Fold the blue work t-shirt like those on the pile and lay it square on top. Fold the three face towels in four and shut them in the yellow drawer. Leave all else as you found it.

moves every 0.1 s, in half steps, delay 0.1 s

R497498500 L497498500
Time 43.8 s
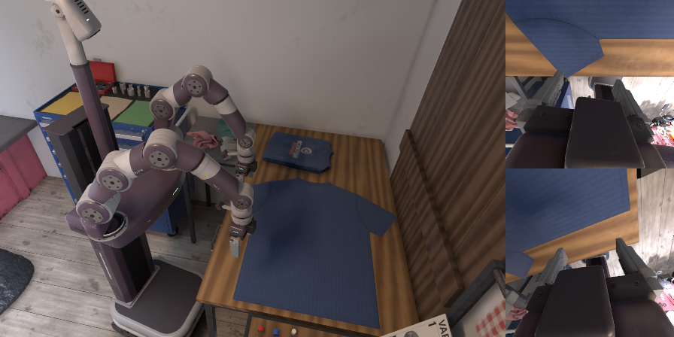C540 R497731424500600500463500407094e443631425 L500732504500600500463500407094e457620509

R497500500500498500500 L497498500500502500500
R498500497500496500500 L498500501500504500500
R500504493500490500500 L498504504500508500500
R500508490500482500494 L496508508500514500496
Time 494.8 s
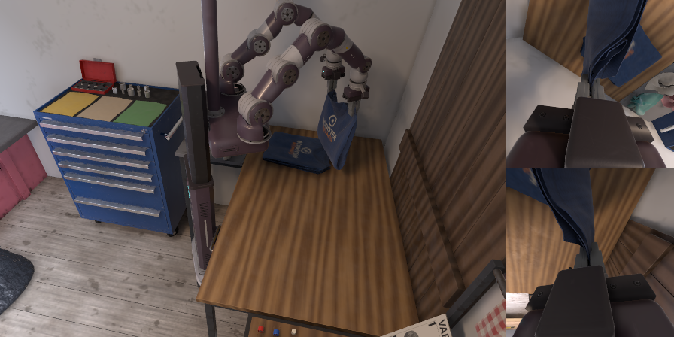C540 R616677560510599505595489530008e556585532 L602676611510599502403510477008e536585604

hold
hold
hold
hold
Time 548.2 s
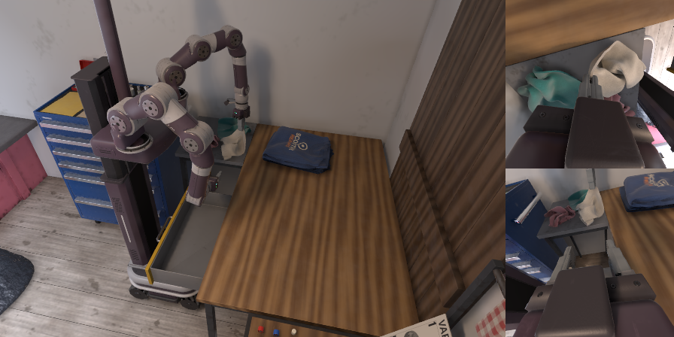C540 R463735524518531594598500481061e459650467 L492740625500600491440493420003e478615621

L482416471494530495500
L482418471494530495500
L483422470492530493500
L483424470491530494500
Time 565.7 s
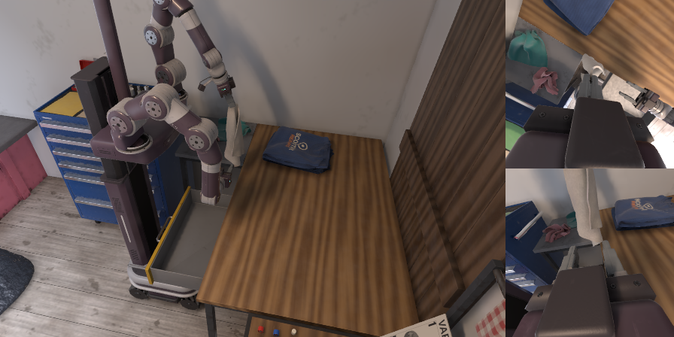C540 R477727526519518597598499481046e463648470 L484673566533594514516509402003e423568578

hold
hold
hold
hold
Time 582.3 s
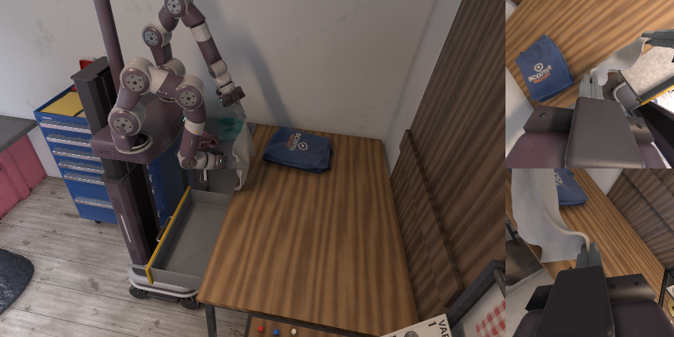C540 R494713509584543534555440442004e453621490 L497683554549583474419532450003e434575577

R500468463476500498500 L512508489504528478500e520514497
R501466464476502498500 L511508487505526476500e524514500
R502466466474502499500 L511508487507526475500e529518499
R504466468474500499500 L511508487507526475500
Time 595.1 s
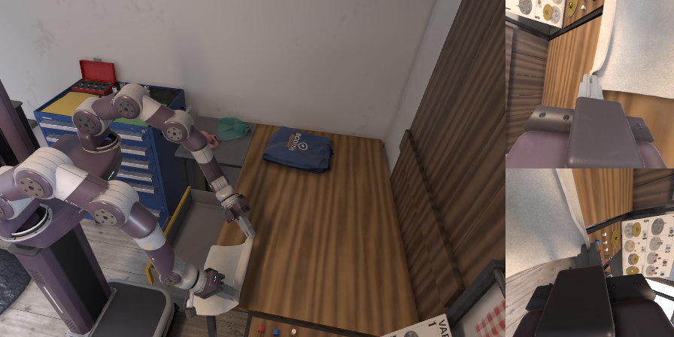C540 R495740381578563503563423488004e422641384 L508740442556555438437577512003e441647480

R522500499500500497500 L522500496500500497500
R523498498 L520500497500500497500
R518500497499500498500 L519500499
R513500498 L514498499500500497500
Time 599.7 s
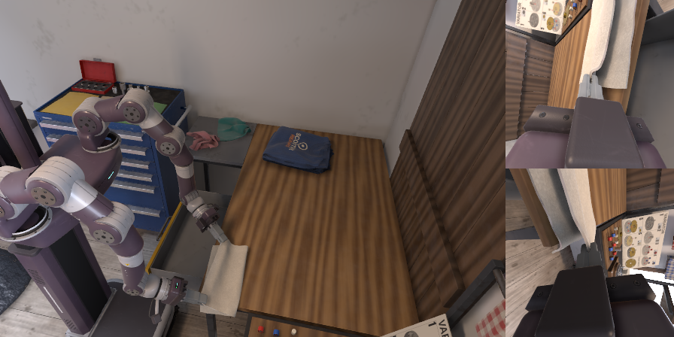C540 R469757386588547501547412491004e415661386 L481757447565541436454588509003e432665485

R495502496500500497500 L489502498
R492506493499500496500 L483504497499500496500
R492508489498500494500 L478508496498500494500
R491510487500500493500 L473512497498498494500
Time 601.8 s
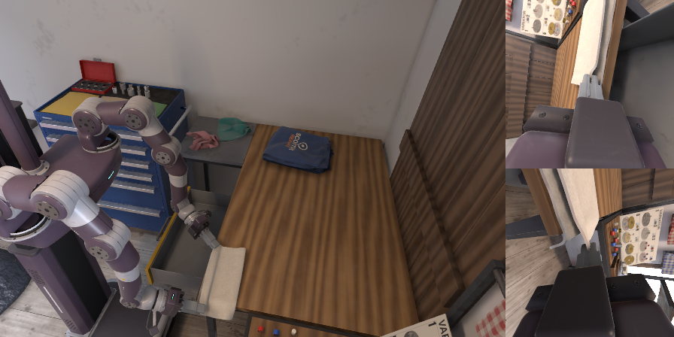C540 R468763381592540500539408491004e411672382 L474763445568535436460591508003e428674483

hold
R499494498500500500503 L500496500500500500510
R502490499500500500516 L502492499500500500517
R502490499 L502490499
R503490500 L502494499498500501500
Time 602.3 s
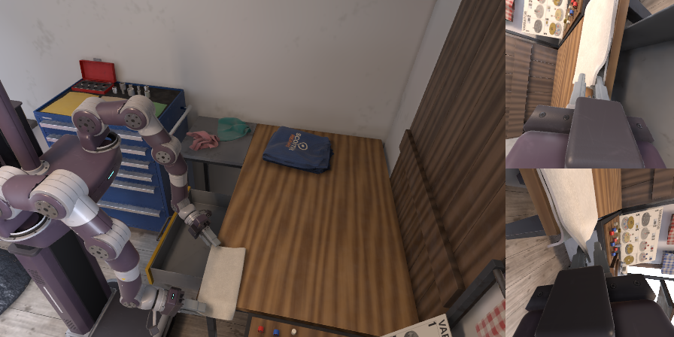C540 R468762381592540500539408491020e411671382 L474762445568535436460591508019e428673483

R500492500499500498500 L500494500
R496496501 L495496504
R487498499 L490498507
R480498500 L485498511
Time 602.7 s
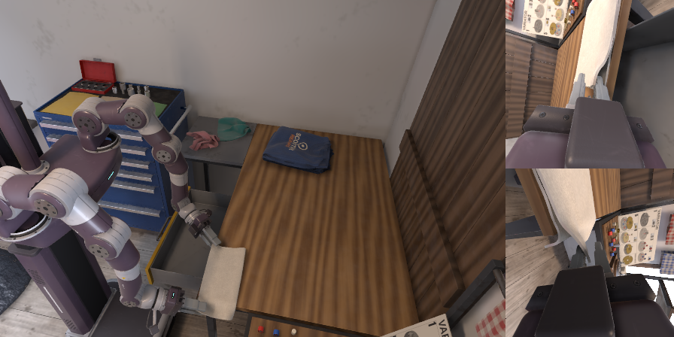C540 R468761381592539500539408492020e412670382 L474761445568535436460591507020e428672483

R474498502 L479498515
R468498501 L477498519
R470498500 L478498521
R474498502 L480498517
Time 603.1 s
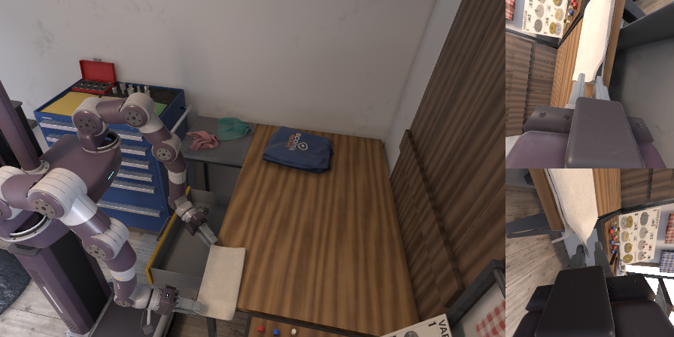C540 R463761381592539499539408492020e410670381 L470761448568535436460591507020e428672486

R481498501 L485498513
R487500499 L491498509
R493500500
hold
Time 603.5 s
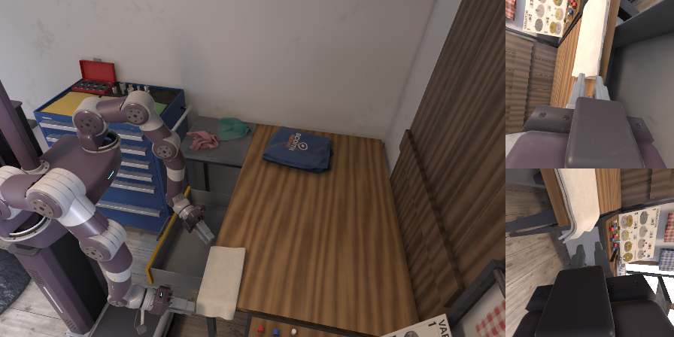C540 R459761381592539500539408492020e409670380 L467761451568535436460591507020e427672489

hold
hold
hold
hold
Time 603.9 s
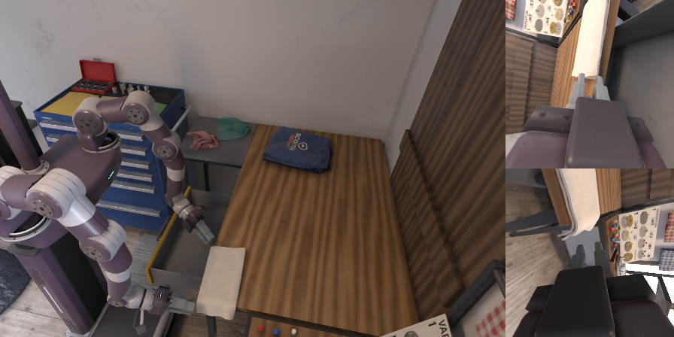C540 R459761381592539500539408492020e409670380 L467761451568535436460591507020e427672489

hold
hold
R497498500
hold
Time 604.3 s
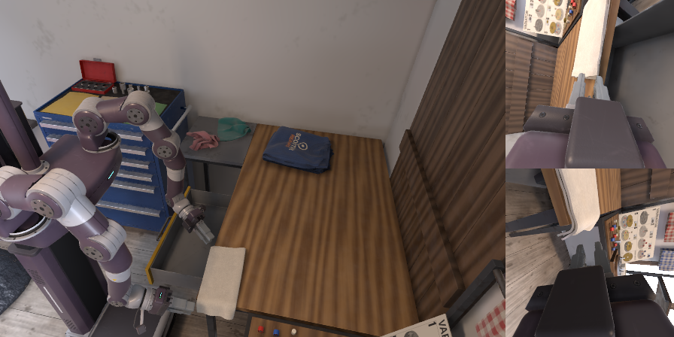C540 R459761381592539500539408492020e409670380 L467761451568535436460591507020e427672489

hold
hold
hold
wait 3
R497498500501500502500 L495496504500498500500
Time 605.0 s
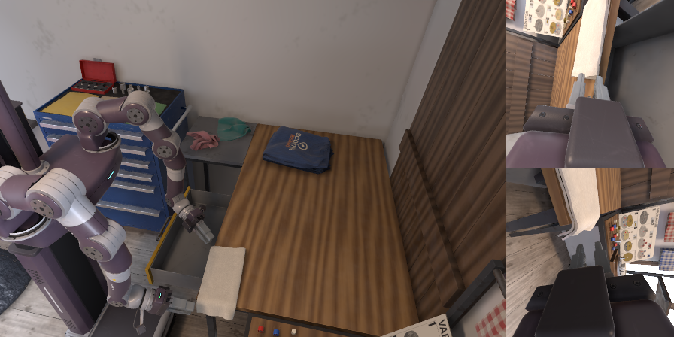C540 R458761381592539500539408492020e409670380 L467761451568535436460591507020e427672489

R496498501505500504500 L491494509500496503500
R491498501510504507500 L486488515500492507500
R488498501514506512503 L483484520500488510503
R486496501519506516500 L477480526499484513500
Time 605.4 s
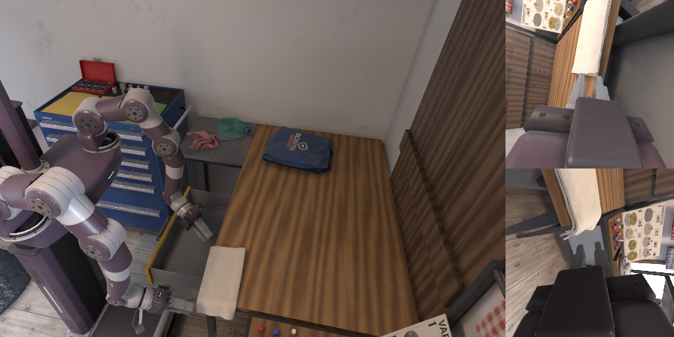C540 R457761381590543500543411486020e409669380 L465759454570538439456590505020e427670489

R483498500524508520504 L474474532502482516500
R481498501525510521500 L470472534500480517500
R481498501525510521500 L469474535500480517500
R482498503525508521500 L470476537501480519500
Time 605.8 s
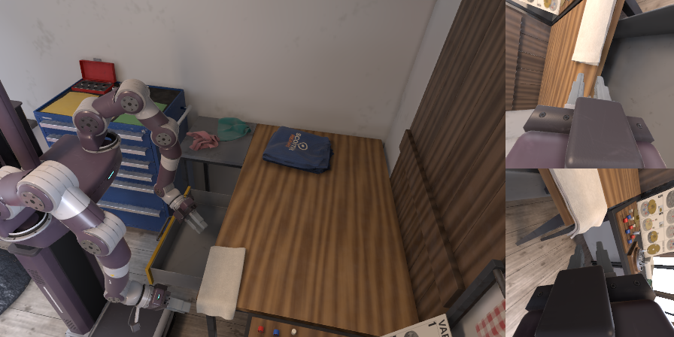C540 R454761381583556503554422468025e411661378 L459754461572547449445583498023e427661491

R482496503525508521503 L471476536500480520503
R481496501525508521500 L470474534497480520500
R482498503528508522500 L469476535499480518500
R482498503528510522500 L470476537500480520500
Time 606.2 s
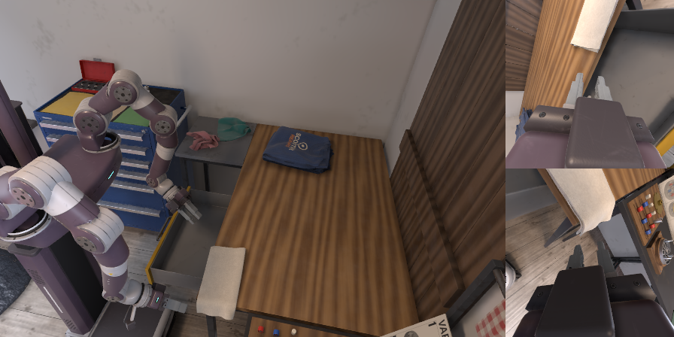C540 R450761382573567510562440450028e413654375 L452749469571557460434574488026e426650494

R482498503525508521504 L471478536498480521500
R484498502525508521500 L470478534497482520500
R484496505525508521500 L471478536500482520503
R484496505525508521500 L470480537500480520500
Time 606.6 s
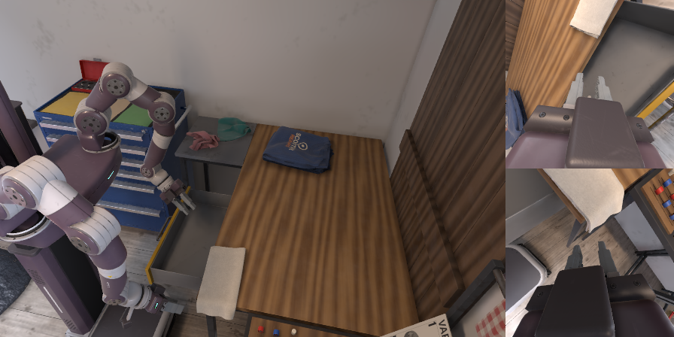C540 R446761382562576520566462435032e413649370 L445744477567568469426563477027e425640499

R486498505527508520504 L469480535498480521500
R485498506527510520500 L471480536498480521500
R484498505525510521500 L471482536498480521500
R484498505525508521500 L470484537498480521500
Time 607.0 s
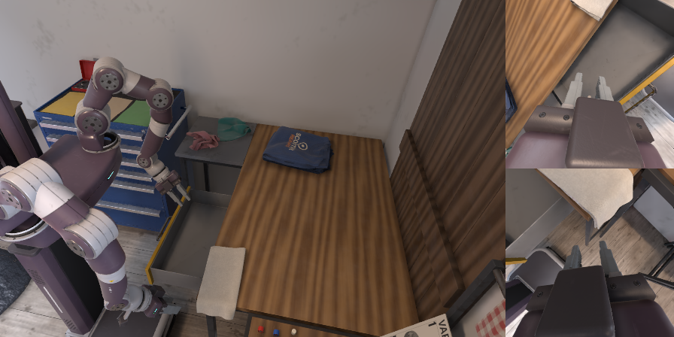C540 R443760383552580531565487425036e414646365 L439740484559577478421550465029e423630503

R485498506527508520503 L470484537498480521503
R486498508527508520500 L471484536499480518500
R486496508525508521500 L470484537499480518500
R486496508525508521500 L471486538498478521500
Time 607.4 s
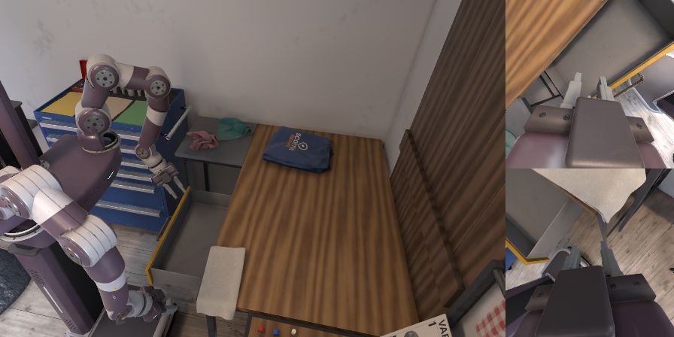C540 R440760385541580544560512421039e415645360 L432736492550585484421537452032e420622509

R488498507527510520504 L471488538498478521500
R486498508527510520500 L470488537500480520500
R486496508525508521500 L470488537500480520504
R487496509525508521500 L471490538497478520500
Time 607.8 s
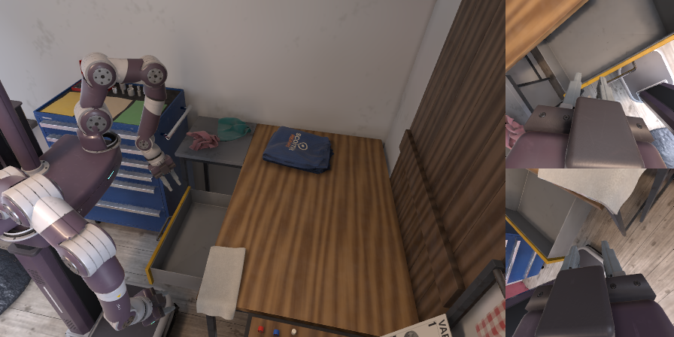C540 R437760386532576556551537422043e416647355 L425733500538592490425525439032e417614514

R489498508525510521503 L470490537497478520500
R489498508527510520500 L470490537499478518500
R487498509527508520500 L471492538499478518500
R487498509525508521500 L470494537499478518500
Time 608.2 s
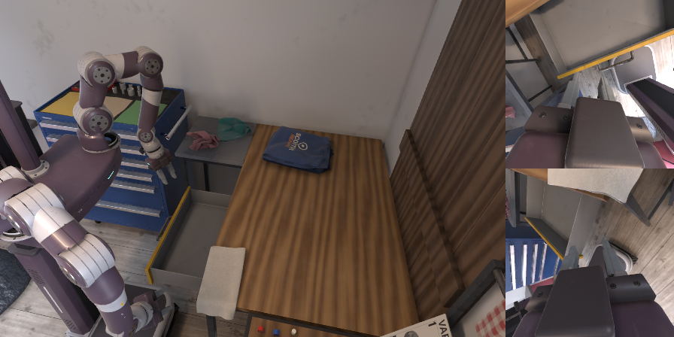C540 R435760388525568569537559428046e416651351 L419731508527596493434513426036e413608519

R488498511525510521504 L468494538499478518503
R490498510525510521500 L469492540499478518500
R490496510527508520500 L471494538497478517504
R490496510526508518500 L470494537497478517500
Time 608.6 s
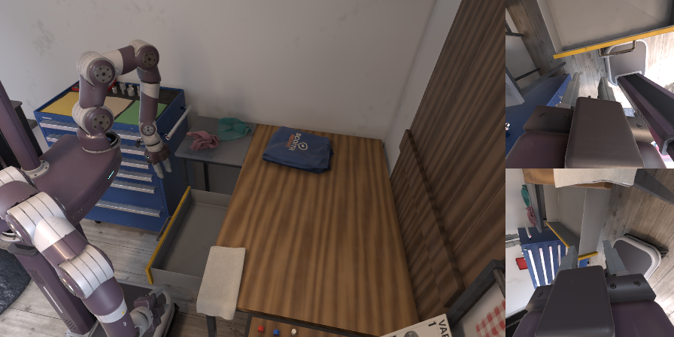C540 R433759390519557580521577440050e415657349 L412730516515599494446503416036e409605524

R488498511524510520503 L468494538497476517505
R490498510525510521500 L468494538497476517500
R490498510527510520500 L471496538498478514500
R491498509522508516500 L476496532497480512500
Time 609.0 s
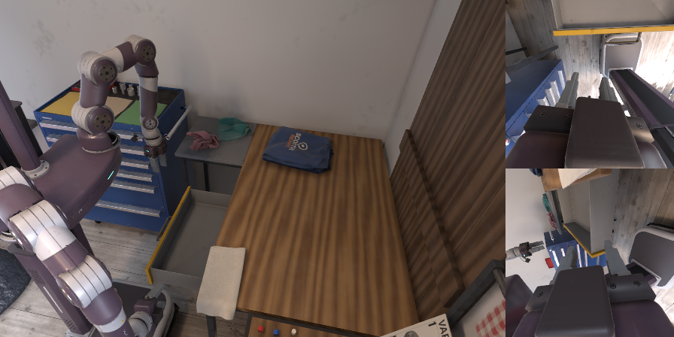C540 R431759392517544588504589455053e412665348 L405729524505600493462495408041e405603530

R493498508515506511500 L480496524498484511500
R496498505510504507500 L487498519500490507500
R497498502506504505500 L491498511500494503500
R496498501504502502500
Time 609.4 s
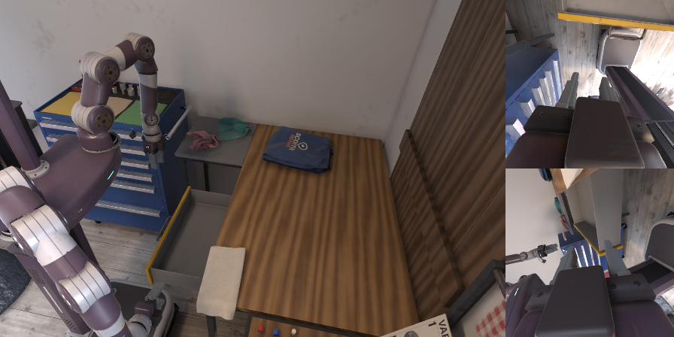C540 R430759394517535592494594465053e410671348 L402729529499600491472491404041e403602535

hold
L498498501
hold
hold
B501500500
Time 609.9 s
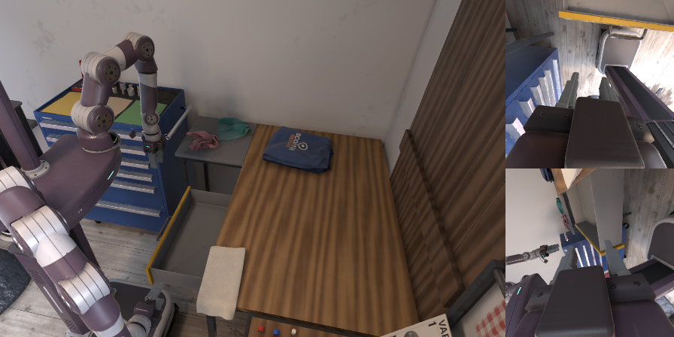C540 R429759394517534592493594466053e410672348 L401728529499600491473491404041e403602535

B507497500
R500500500 B519492499
L504498495501500502500 B532487499
B543483498
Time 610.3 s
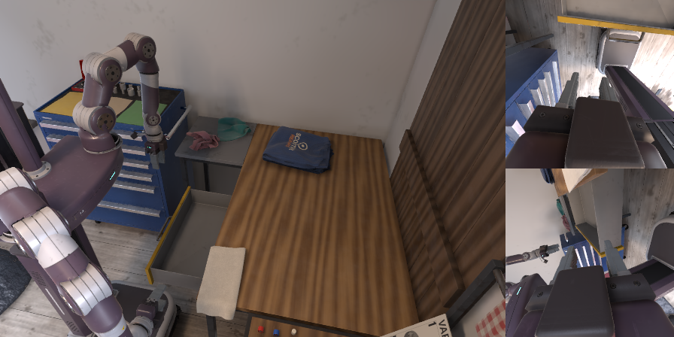C540 R433758391518535592494594466053e413672345 L405728527500600491473491404041e406602533

B550480498
B554478498
B554479498
B550481498
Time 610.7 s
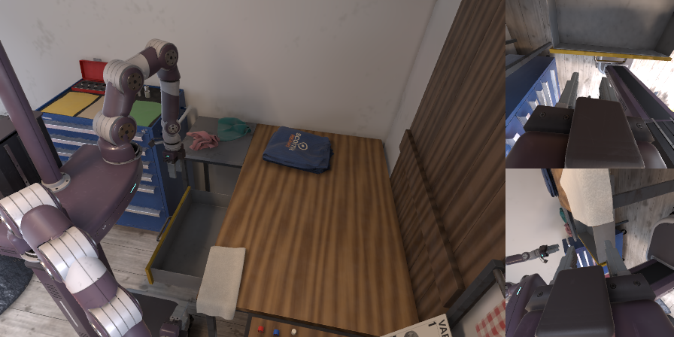C540 R455759377518534592493594466053e432672333 L428728512498600491472491404041e426602520

B542483499
B532487499
B520492499
hold
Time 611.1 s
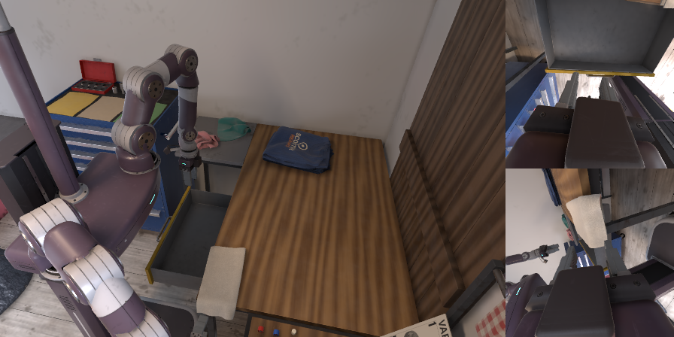C540 R470759366518534592493594467053e448672321 L444728502498600492472491404041e443602509

L494500505
hold
hold
hold
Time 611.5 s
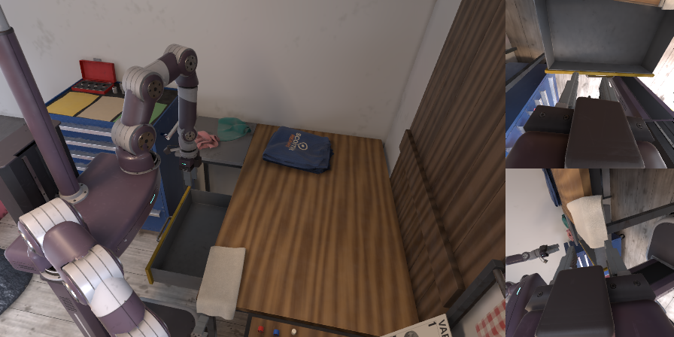C540 R470759366519534592493594466053e450672320 L443728502499600491472491405041e445602508

hold
hold
hold
R498500504500500500504
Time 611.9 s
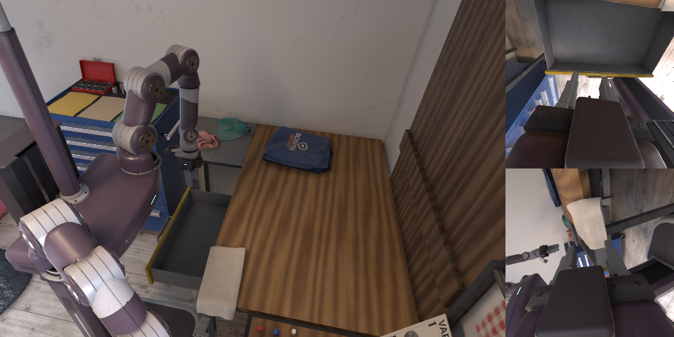C540 R471759366518534592493594466053e450672320 L444728501498600491472491405041e445602507

R502504506502500499511
R505510511
R509514519502500499513
R512520526504500499500
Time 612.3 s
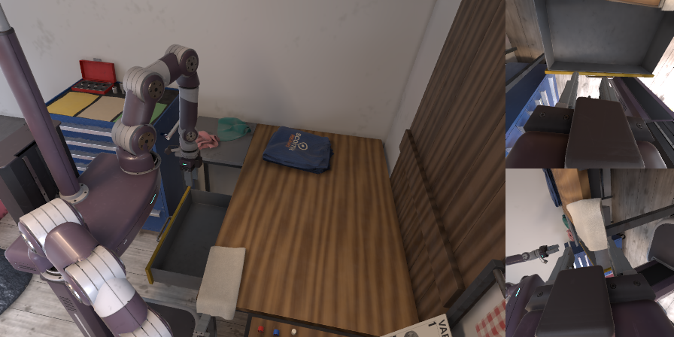C540 R472761368519533592494594467076e450674322 L444728502498600491472491405041e445602507

R512524531506500498508
R512526533506500498500
R510526535504500499503
R510528535503500498500
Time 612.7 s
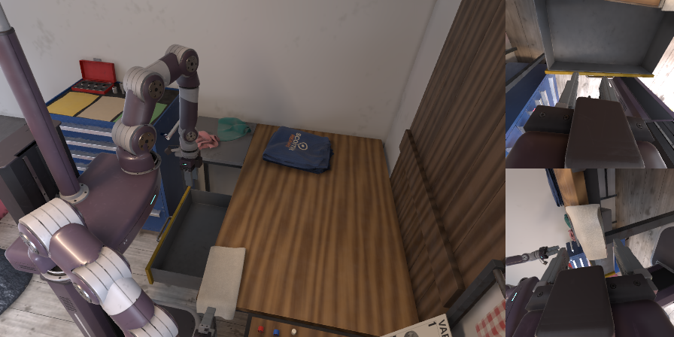C540 R475767375518529594494596472088e450682328 L444728502498600491472491405041e445602507

R509526533
R505516521502502499500
hold
R498500501
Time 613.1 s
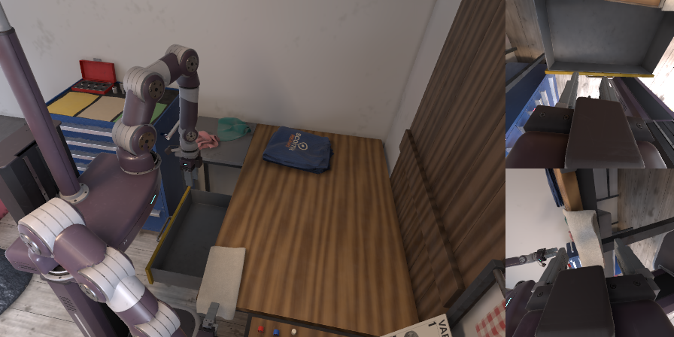C540 R476771381518527595495596473088e449690335 L444728502498600491472491405041e445602507

R497498500500500500500
hold
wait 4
R499498498
Re506498495 L497496500e499498498
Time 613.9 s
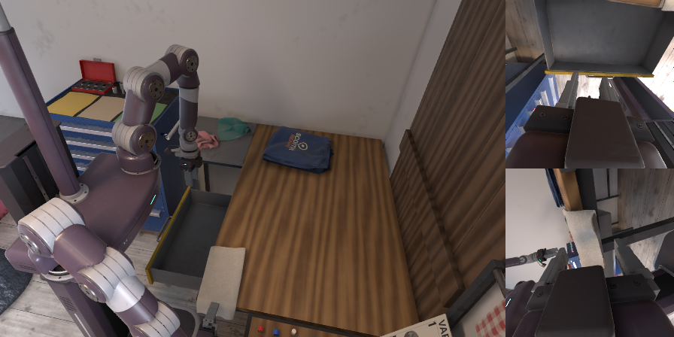C540 R476771381518527595495596473088e449690335 L444728502498600491472491405041e445602507

Re514494492 Le499498498
Re520492490 Le499500496
Re519494491 Le499502496
Re512496493 Le500502497
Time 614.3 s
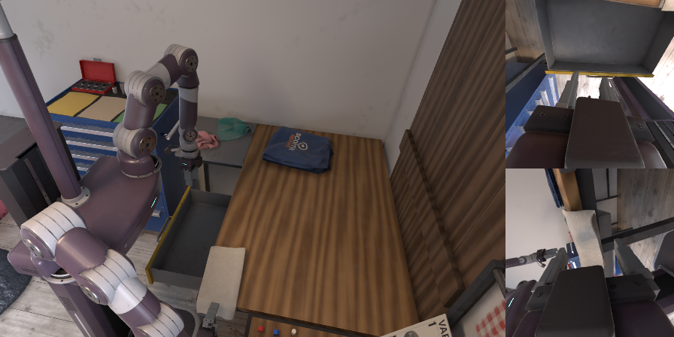C540 R476771381518527594495596473088e452689334 L444728502498600492472491404041e445601507

Re508498497 Le500502500
Re504500499 Le501502502
Re503500500 L497500500e503502500
Re503500500 Le502502499
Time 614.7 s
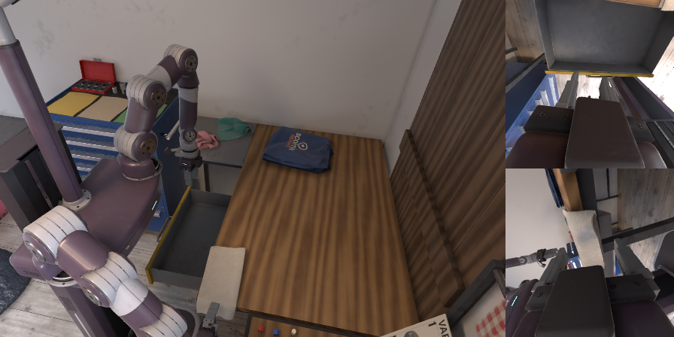C540 R477771381518527594495596473088e454688332 L444728502498600491472491405041e445601507

Re503500500 Le502502499
Re503500500 Le502502499
Re503500500 Le502502499
hold
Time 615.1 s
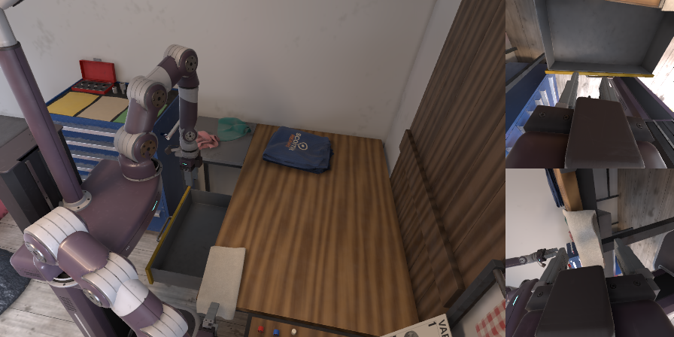C540 R476771381518527595495596473088e455688332 L444728502498600491472491404041e445601507

hold
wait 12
R498500501
R500502503502500499500
R500504507506500498500
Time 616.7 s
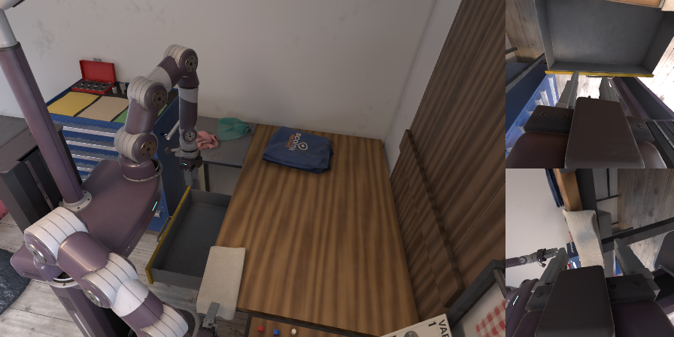C540 R477771381518527595495596474088e455688332 L444728502498600491472491405041e445601507

R502506513509500499500
R505506516507500500500
R504502519506502498500
R504500522
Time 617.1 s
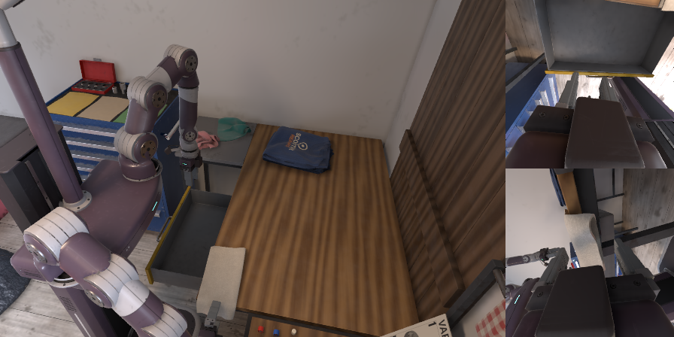C540 R478773384518522596496598479088e453693335 L444728502498600491472491405041e445601507

R505500524
R503500525500500500500
R503500525
R503500520
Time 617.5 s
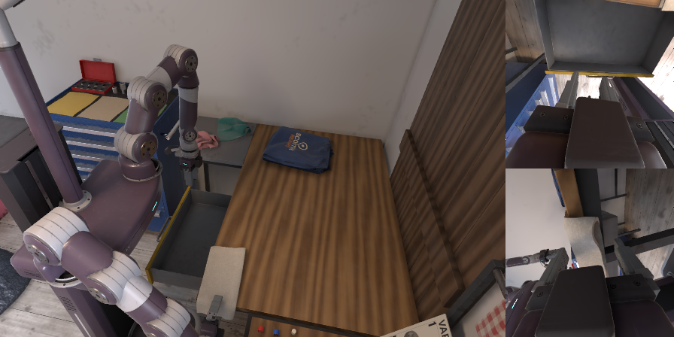C540 R479773390519521596496598480088e455694339 L444728502498600491472491405041e445601507

R500498517
R499498513
R499498506
R498498501
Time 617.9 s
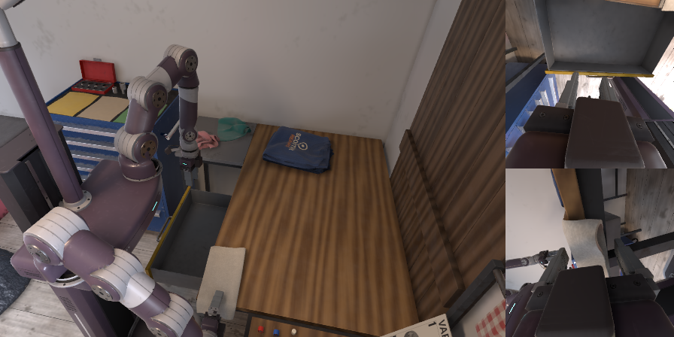C540 R479773394519521596496598480088e456694342 L444728502498600491472491405041e445601507

hold
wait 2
R499494498
R499490498
R497486500
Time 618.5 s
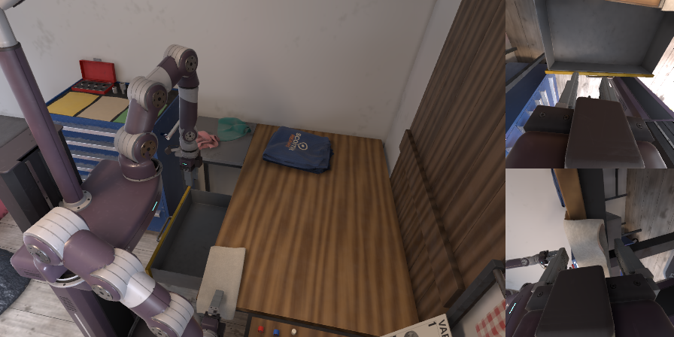C540 R480772394519521596496598480088e456694342 L444728502498600491472491405041e445601507

R497484500
R499482498
R496484495
R497486492
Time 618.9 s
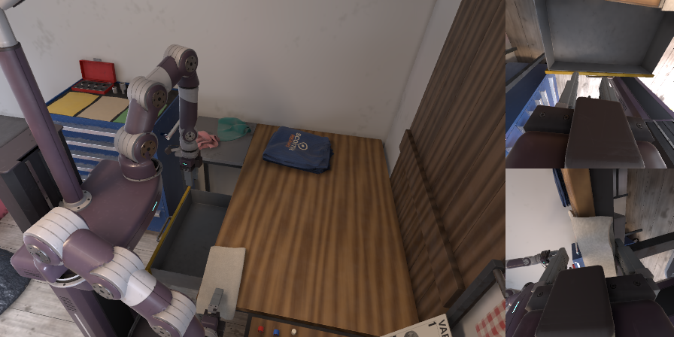C540 R480769393519521596496598479088e458690342 L444728502498600491472491405041e445602507

R496488488
R495488484500498500497
R494488482
R495488484500500500495
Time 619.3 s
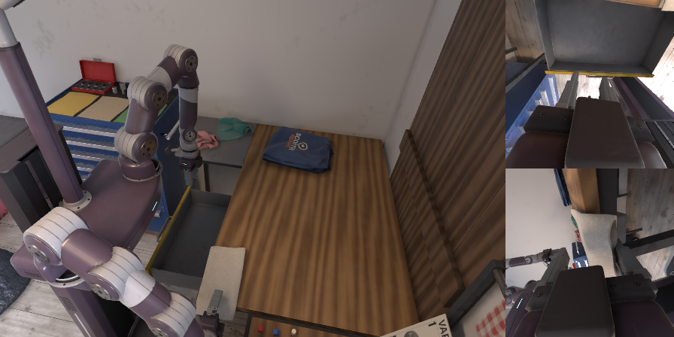C540 R479767391518521596496598479085e459687339 L444728502498600491472491405041e445602507

R495488484
R495488486500500500495
R495486486
R497486485500500500489
